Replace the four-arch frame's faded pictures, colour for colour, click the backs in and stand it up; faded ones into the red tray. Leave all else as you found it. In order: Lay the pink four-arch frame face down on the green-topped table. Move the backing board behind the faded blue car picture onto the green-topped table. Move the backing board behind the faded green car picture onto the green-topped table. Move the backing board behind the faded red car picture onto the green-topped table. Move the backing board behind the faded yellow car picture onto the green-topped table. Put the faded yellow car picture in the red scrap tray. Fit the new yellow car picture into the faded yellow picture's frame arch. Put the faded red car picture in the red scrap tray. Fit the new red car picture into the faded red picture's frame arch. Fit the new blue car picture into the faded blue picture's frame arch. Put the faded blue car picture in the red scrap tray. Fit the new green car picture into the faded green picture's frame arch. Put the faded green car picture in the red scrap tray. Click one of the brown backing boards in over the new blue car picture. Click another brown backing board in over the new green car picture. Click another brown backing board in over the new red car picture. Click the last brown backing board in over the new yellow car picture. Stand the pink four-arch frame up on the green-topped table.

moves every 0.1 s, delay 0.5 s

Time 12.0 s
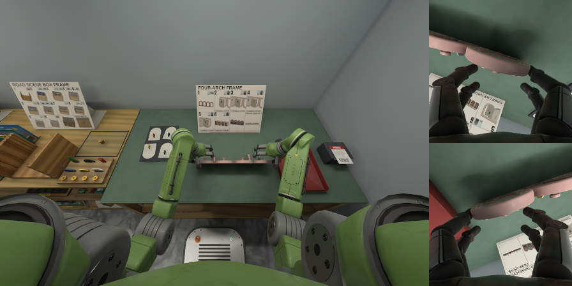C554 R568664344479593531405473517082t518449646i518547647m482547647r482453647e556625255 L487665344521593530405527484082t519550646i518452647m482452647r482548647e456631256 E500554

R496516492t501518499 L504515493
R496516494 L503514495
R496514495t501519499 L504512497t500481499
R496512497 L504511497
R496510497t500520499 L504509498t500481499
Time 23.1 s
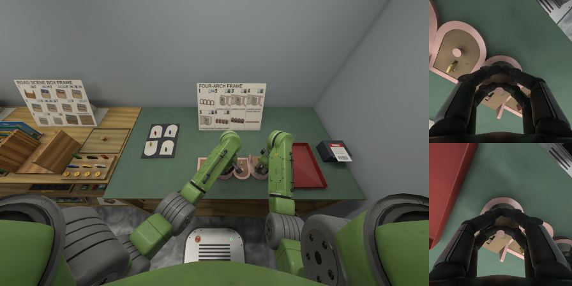C554 R568675332502600501418502443000t519497646i518507646m482511645r482488646e553623255 L518675331501600501418501443000t518509645i518494645m482487647r482510647e472621268 E500554

R499518528502499500500m500486494 L499518529m500506498
R499523510 L499524510t500498499i500503499m500509497r500492497
R499520501 L499520501t500493497i500509495m500515494r500485494
R500512499t500508496i500486494m500488495r500512495 L499512498t500495497i500507496m500513495r500488494
Rt500498498i500497497m500497498r500504498 L499505499t500504499i500496499m500505497r500497497
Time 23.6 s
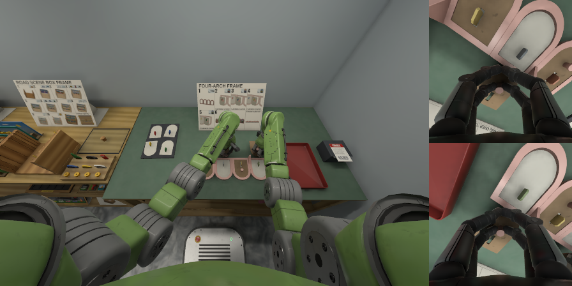C555 R568675359503600499418502443000t519497646i518508646m482511645r482488646e556618280 L518675359501600499417500444000t518508645i518494645m482487647r482510647e479612289 E500554

Rt500486500i500509500m500506500r500494500 Lt500513501i500485502m500495499r500507499
Rt500483501i500514501m500510502r500491501 Lt500515502i500482503m500492500r500511500
Rm500511502r500490502 Lm500490501r500511501
Rt500492501i500510502m500511503r500491502 Lt500505501
Rt500498500i500508501m500510502r500493501 Li500498500m500497501
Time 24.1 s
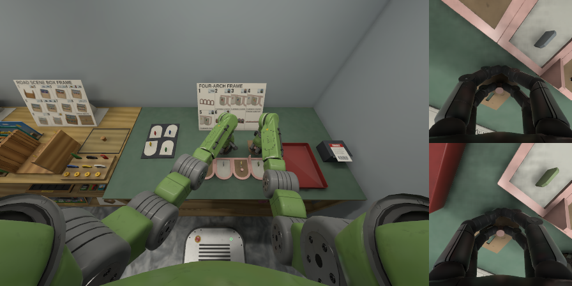C554 R568684365503600500418502443000t518497646i518508646m482511645r482488646e557619288 L518684365501600500417501444000t518507645i518495644m482487647r482510647e482610297 E500554

Rm500509502 Lt500499500
Ri500506501 Lm500501500
Ri500502501m500508502
Ri500498500r500499500 Lr500500501
Rr500501500 Lt500499500i500501500
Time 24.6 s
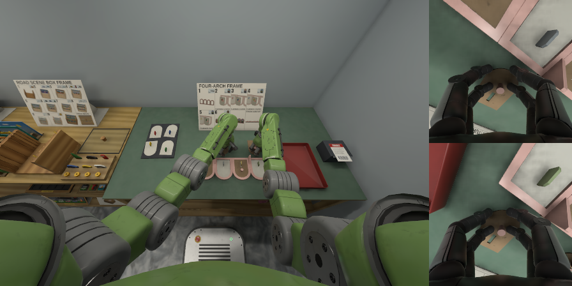C554 R568684366503600501418503443024t518479647i518518646m482518646r482479647e557619288 L518684365501600501417501444029t518523646i518478647m482478646r482521646e482610297 E500554

Rm500507502r500503500
hold
R499499498r500503500 L499497499
R499493498 L499491499r500500499
R499481498 L499480499r500500499e499499500
R498467498m500499500 L499468499
R494460493500506500500m500495499 L494462493500506500500
R486462482499515500500m500494499 L486463482499515500500
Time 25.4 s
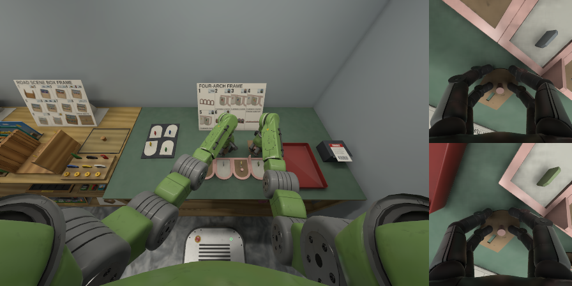C554 R568684366503600501418503443027t518479647i518522647m482521646r482477647e557619288 L518684365501600501417501444026t518521646i518479647m482479647r482521647e482610297 E500554

R477471471499525500500 L477473470499526500500
R470482462499533501500 L470483463498534501500
R466490457498538501500 L466491458498538501500
R465494457498540501500 L465495458498539501500
R465497458498541501500e491507467 L465498458498539501500e487509481
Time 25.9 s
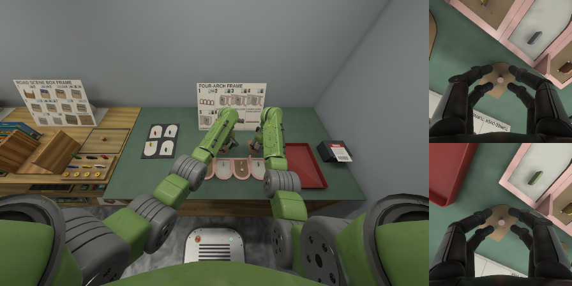C554 R567673364503600501417503445026t518479647i518521647m482526648r482479647e556616286 L518673364501600501416502446026t518521646i518479647m482479647r482521646e480609294 E500554

R465499458498540502500 L465499459497539502500e480515467
R468502461498537502500 L468501462498536501500e481511466
R472505466498532501500 L472505466498531501500e483505468
R480507475499523501500e498504480 L480507476498523501500e488500477
R489511486499513501500 L489512487498513501500
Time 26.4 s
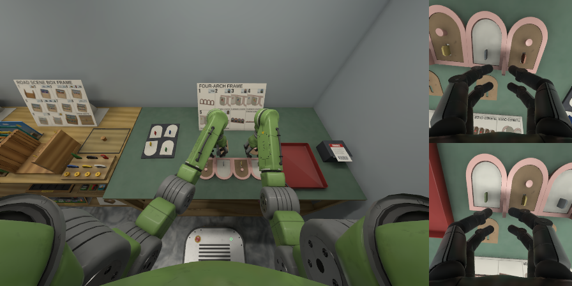C554 R554664347502600499400502498026t518479647i518521647m482522647r482479647e551619272 L504664347501600500400501500026t518521646i518479647m482479647r482521646e470617279 E500554

R496511494499506501500 L495511495499505501500
hold
hold
hold
R499499498
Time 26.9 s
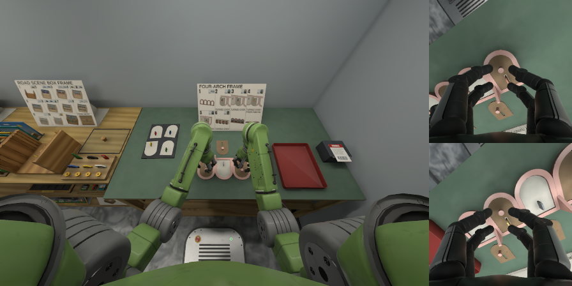C554 R539666330499600498416500554026t518479647i518521647m482521647r482479647e549625258 L489666330499600498416500554026t518521646i518479647m482479647r482521646e461623263 E500554

hold
hold
hold
hold
L500500499
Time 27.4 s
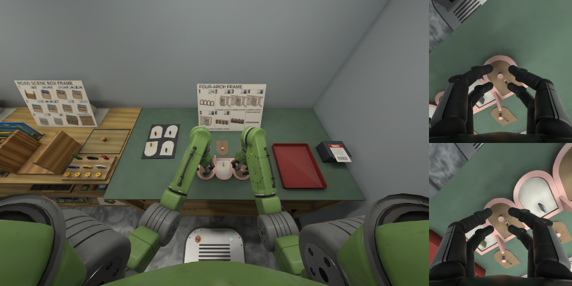C554 R538669328498600497419500558026t518479647i518521647m482521647r482479647e549626256 L487669328498600497418500558026t518521646i518479647m482479647r482521646e460624261 E500554

hold
L501500499
hold
L500500499
hold
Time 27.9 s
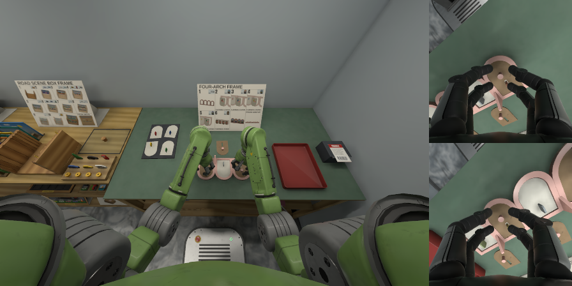C554 R538669328498600497419500558026t518479647i518521647m482521647r482479647e549626256 L488669329498600497418500558026t518521646i518479647m482479647r482521646e460624261 E500554

hold
R500506499 L500506500e500507502
R500513500 L500513500
R500523500 L501523501500501500500
R500527501t500503500i500497500m500496500r500503500 L501527502t500498500i500503500m500503500r500498500
R500527500t500505500i500495500m500494500r500506500 L500527500t500496500i500505500m500505500r500496500
R500518500t500505500i500495500 L500518500i500505500m500505500
